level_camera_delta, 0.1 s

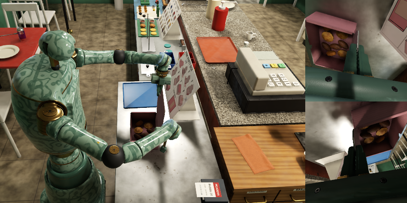R 85 1063 959, -12 82 56, -99 -11 -5, 2. L 71 1041 1270, -8 96 -25, 99 10 5, 2. Base. Camera 2045, 2 66 76, 100 -3 0

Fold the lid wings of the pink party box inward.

R493500500499511498498 L493500499501489498499 B500500500
